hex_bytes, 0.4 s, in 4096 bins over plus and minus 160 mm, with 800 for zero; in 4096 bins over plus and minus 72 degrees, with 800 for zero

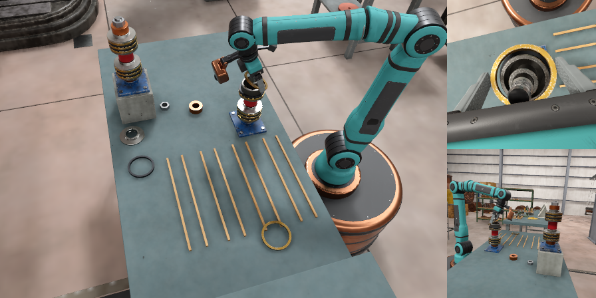R 155 874 1020, 32 94 13, 31 3 -95, 100. Camera 1111, 3 79 62, 100 -4 0

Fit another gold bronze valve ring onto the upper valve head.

7D07FB70181E8677623C8
